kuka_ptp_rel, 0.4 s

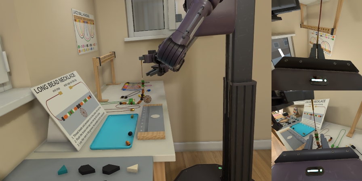R joints -48 60 -8 113 5 30 -147, 360 -218 180, 70 69 -20, 70 -71 -2, 25. L joints 39 21 -105 107 52 -21 28, 401 -168 291, 71 -71 -2, 71 71 2, 3. Torso joints 836. Base. Camera 305 1141 417, 11 -96 -24, -99 -9 -8

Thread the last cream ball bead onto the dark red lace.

L: GRIP(0.5)
